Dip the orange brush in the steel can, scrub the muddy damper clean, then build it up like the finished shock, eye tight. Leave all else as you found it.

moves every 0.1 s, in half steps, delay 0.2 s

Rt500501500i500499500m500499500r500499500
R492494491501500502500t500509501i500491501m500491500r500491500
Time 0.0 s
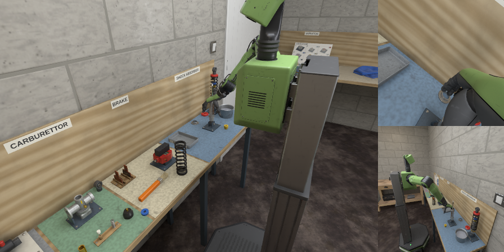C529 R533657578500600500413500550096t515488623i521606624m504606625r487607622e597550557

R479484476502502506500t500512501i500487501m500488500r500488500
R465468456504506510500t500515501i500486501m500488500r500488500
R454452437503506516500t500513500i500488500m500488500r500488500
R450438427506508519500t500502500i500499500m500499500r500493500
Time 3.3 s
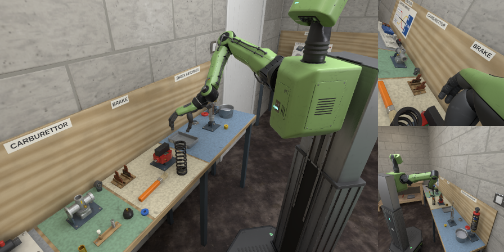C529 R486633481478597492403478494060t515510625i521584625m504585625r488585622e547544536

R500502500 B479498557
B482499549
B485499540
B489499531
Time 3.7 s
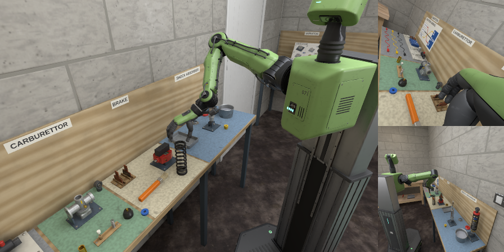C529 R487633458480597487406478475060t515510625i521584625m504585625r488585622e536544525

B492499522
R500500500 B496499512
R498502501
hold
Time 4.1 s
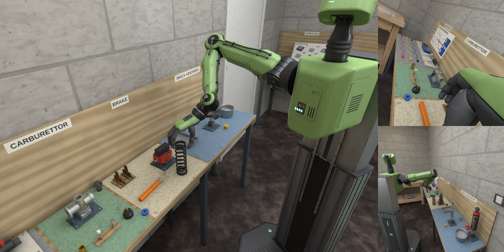C529 R489633447482597486409478466060t515510625i521584625m504585625r488585622e532544518

R500500500
hold
hold
R500500500
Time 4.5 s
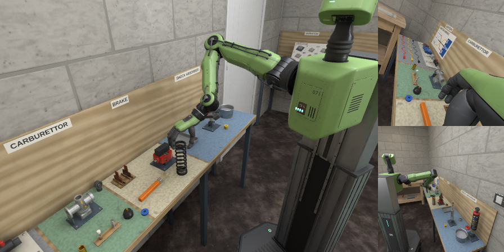C529 R489634447482597485409478465060t515510625i521584625m504585625r488585622e532545518

hold
hold
hold
R500504500 B500500500
R500516500e500516500
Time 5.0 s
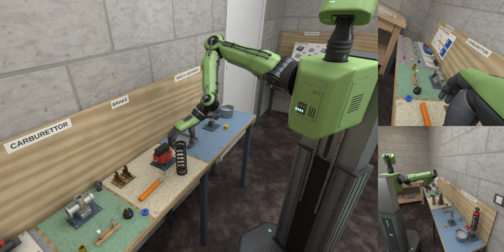C529 R489634447482597485409478465060t515510625i521584625m504585625r488585622e532545518

R500532500e499532498
R500544497e499540498
R500548497e499544498
R500544497e499544498
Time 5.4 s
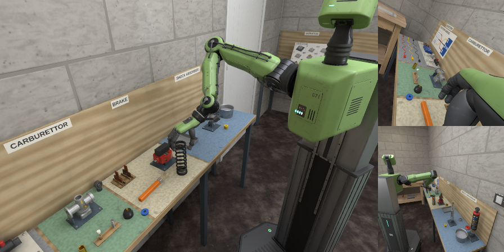C529 R489637447482597485409478465060t515510625i521584625m504585625r488585622e532549519

R502530499e500530500
hold
R500500500
hold
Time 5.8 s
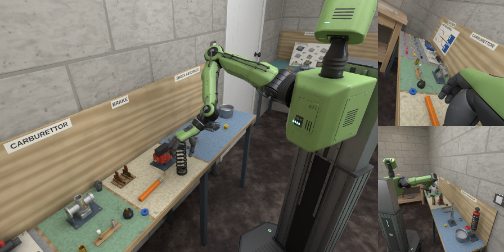C529 R490646446482597485409478465060t515510625i521584625m504585625r488585622e532557518

hold
R490500516495506507500
R481500530492512515500
R479504537490518519500
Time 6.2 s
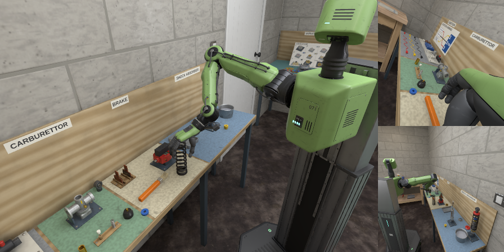C529 R490646447482597485409478465060t515510625i521584625m504585625r488585622e532557518

R479508534490520519500e597662554
R478514524490524516500
R473516515492528515500
R467522507494532511500
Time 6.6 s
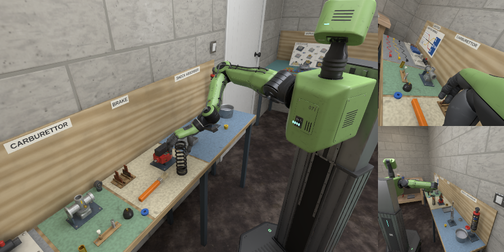C529 R485647453468593482409465478060t515510625i521584625m504585625r488585622e548583532

R456528498494534502500
R444536490495536494500
R435540482494536484500
R428544478493536474500
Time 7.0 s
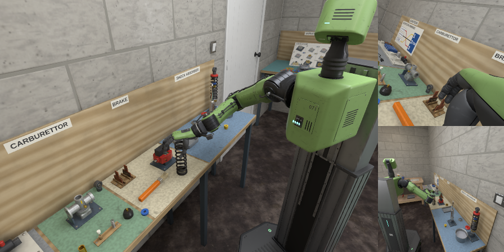C529 R477651456458590485409458501060t515510625i521584625m504585625r488585622e564622523

R421548479493536467500
R424546479493532461500
R435540477493528461500
R453526480494520468500
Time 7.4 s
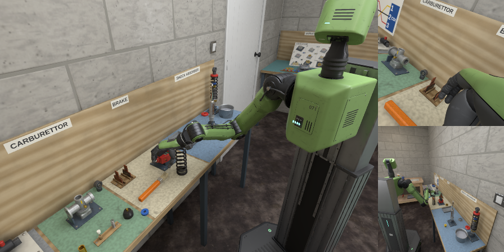C529 R463661451472596490407476527060t515510625i521584625m504585625r488585622e556645492

R474514488496512480500
R489504496499506490500
hold
hold
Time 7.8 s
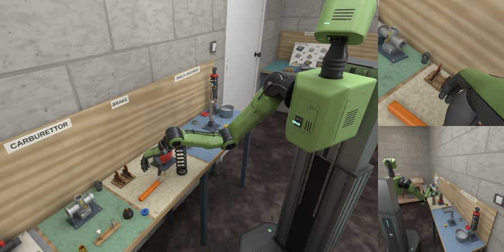C529 R453668446494599489409499541060t515510625i521584625m504585625r488585622e542643474

hold
hold
R504524502493508504500t500504500i500495500m500495500r500495500
R508548503487512506500
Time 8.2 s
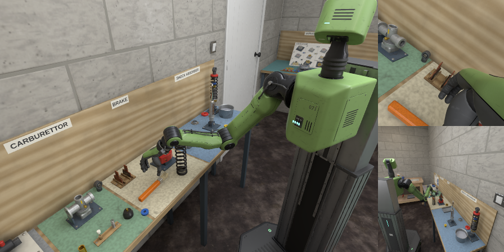C529 R453668446495599489409500542060t515510625i521584625m504585625r488585622e541643473

R510564505490506506500t500504500i500495500m500495500r500495500
R505566503495498504500t500504500i500495500m500495500r500495500
R504564502500494500500t500504500
R500552500500494500500t500507499i500496500m500498499r500498500
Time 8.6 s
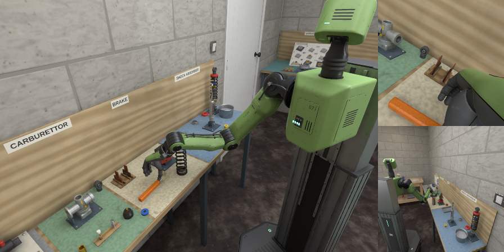C529 R454676447492598483411500546051t515513625i521580625m504580625r488580622e546646475

R500536500500494500500t500502500i500499500m500499500
R500522500
Rt500498500i500501500
R500502500
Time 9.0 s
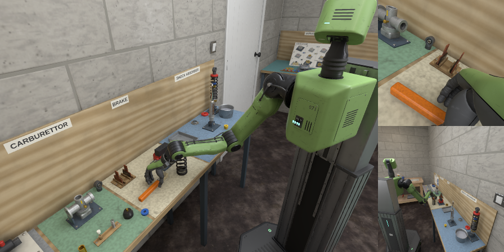C529 R454688447492598483410500543041t515519624i521575625m504576625r488577622e549647475

hold
hold
Rt500505500i500495500m500495500r500495500
hold
Ri500495500m500495500r500495500
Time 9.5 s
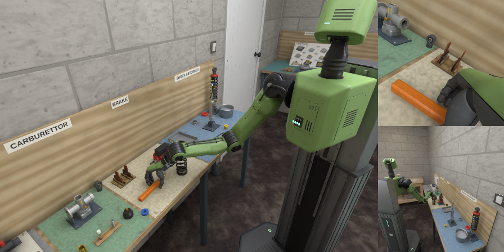C529 R454689447492598483409500542042t515518624i521575625m504575625r488576622e549647475

Rt500504500i500495500m500495500r500495500
Ri500496500m500495500r500495500
Rt500504500i500495500m500495500r500495500
Rt500504500i500495500m500495500r500495500
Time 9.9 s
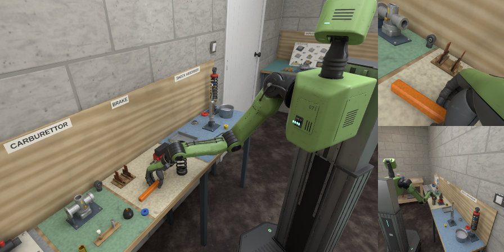C529 R454689447492598483409500542031t515523624i521569625m504569625r488570622e549647475

Rt500504500i500495500m500495500r500495500
Rt500504500i500495500m500495500r500495500
Rt500504500i500495500m500495500r500495500
Rt500499500i500500499m500494500r500495500
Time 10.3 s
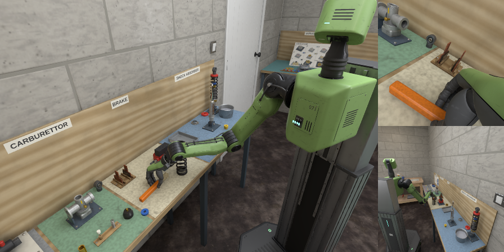C529 R454689447492598483409500542021t515527624i521564625m504562626r488563622e549647475

Rt500507498i500496499m500498499r500495500
Rt501519494i500491497m500496497
Rt503530489i499485495m500494496
Rt503530489i499484494m500493496r500494498
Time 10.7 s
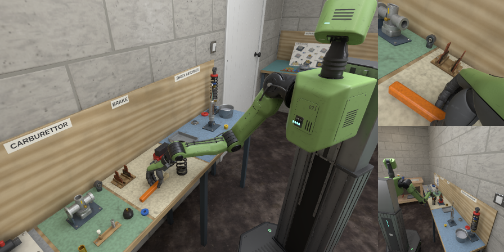C529 R454689447492598483409500542018t515527624i521562625m504560626r488558622e549647475

Rt502529489i499483493m500492496
hold
Rm501492497r501494498
hold
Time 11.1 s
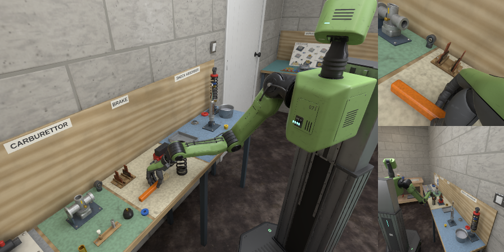C529 R454689447492598483409500542016t516529624i521561625m503559625r487557622e549647475

R502488499
R502466499501500502500
R497438505501504504500
R493418517501510507500
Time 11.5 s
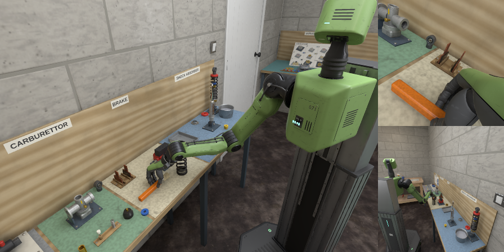C529 R455687447492598483409500542016t517529624i521561625m504559625r487556622e549647475

R491402532500516513500
R487392546496522520500
R488386553494526524500
R493382553494526526500t500530489m500493497r501496498
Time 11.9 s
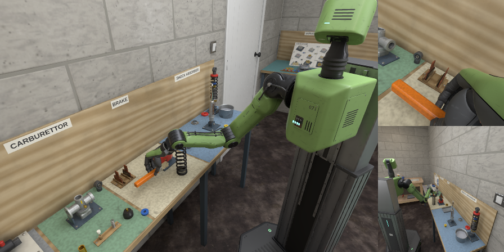C529 R452666453481597484415492552016t517529624i521561625m504559625r487556622e546643482

R501378550494526529500
R508376546492524531500
R517376538491522532500
R523376533489520533500
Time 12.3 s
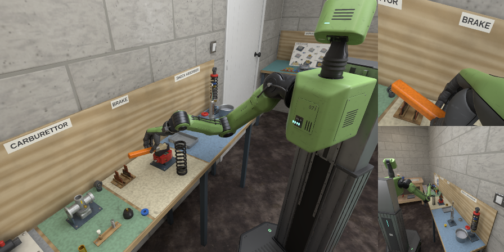C529 R450643463461591484428481566016t516529624i521561625m504559625r488556622e543637492

R528384526489518530500
R531398518489516528500
R528420511491510523500t499529488
R519450507495506515500
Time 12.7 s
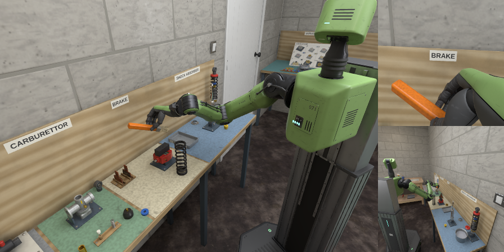C529 R455617469439578485444471578016t516529624i521561625m504559625r488556622e541627504

R511476504498504507500
hold
hold
hold
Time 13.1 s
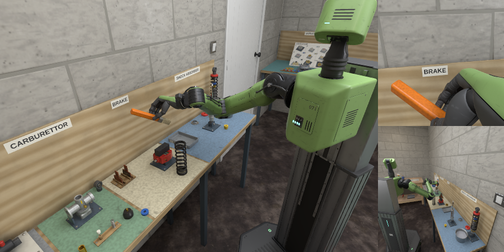C529 R458608471431571485450469581016t516529624i521561625m504559625r488556622e540621510

B500500498
B500500490
B500500479
R501500502 B500500468
B500500458
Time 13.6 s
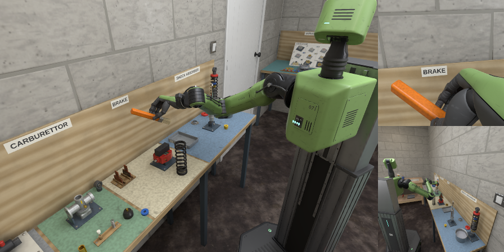C529 R458608472431571485451469581016t516529624i521561625m504559625r488556622e541621510

R501498502 B500500448
B500500440
B500500434
R501500502 B500500428
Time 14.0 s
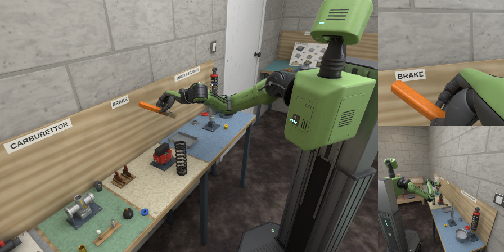C529 R465608491430571494461469587016t516529624i521561625m504559625r488556622e551620520

B500500423
B500500420
Rt498529489r501495498 B500500419
B500500419
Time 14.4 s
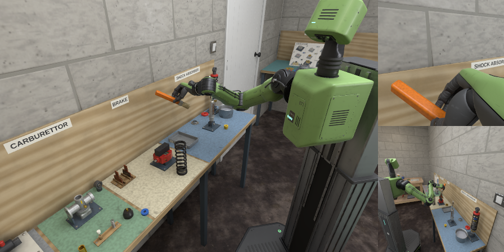C529 R482608524430571509480469593016t516529624i521561625m504559625r488556622e572620533

B500500420
B500500424
B500500428
B500500434
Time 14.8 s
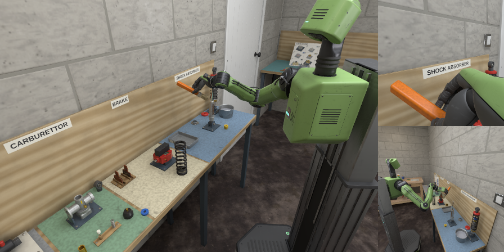C529 R509608555434571525503469595016t515529624i521561625m504559625r488557622e599620542

B500500441
B500500450
B499500459
R499498498 B499500469
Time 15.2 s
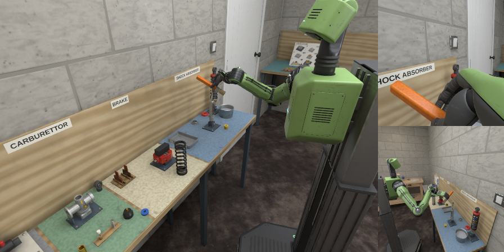C529 R536608575440571538522469593016t515529624i521561625m504559625r488557622e622620545

B500500480
B501500491
R496500498
hold
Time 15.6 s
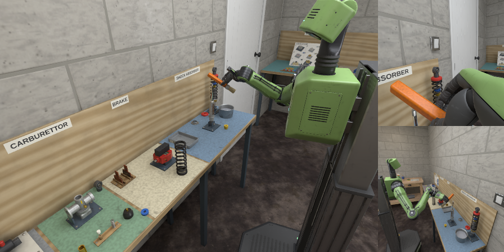C529 R551608583444571543531469590016t515529624i521561625m504559625r488557622e634620544

hold
hold
hold
hold
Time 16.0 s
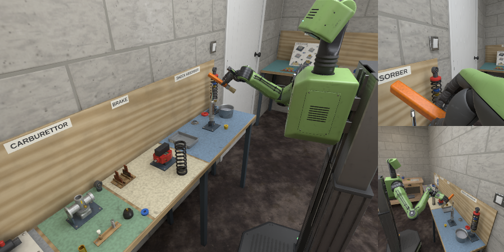C529 R551608583444571543531469590016t515529624i521561625m504559625r488557622e634621544

R499510520500502503500
R500520543499506508500
R502534570500508513500
R505546588502506517500
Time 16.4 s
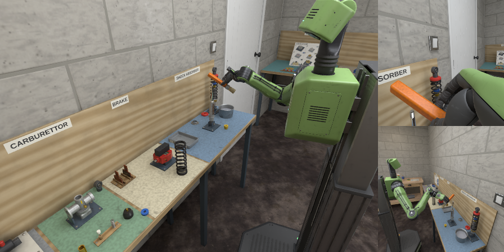C529 R551609586444570544532470590016t515529624i521561625m504559625r488557622e634620544

R506558598500504518500
R510562600500500521500
R510564597498494523500
R512564590497490521500
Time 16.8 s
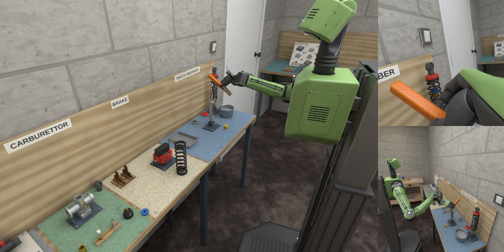C529 R551619604437563546539475589016t515529624i521561625m504559625r488557622e641617545

R514562583497488521500
R517558578497486521500
R520554575499486520500
R525550571500488521500
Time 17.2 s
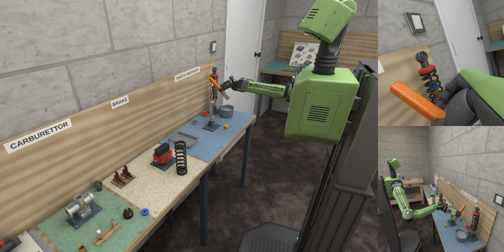C529 R553633623425553539535482592016t515529624i521561625m504559625r488557622e644616545

R525548563500490521500
R524542553503492519500
R517530535503494513500
R509516519501498507500
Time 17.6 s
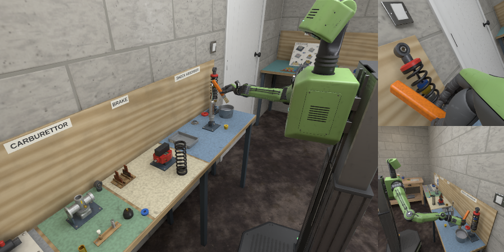C529 R557643637415541532529488595016t515529624i521561625m504559625r488557622e641619544

R504506507500500503500m501494498r500494497
hold
hold
hold
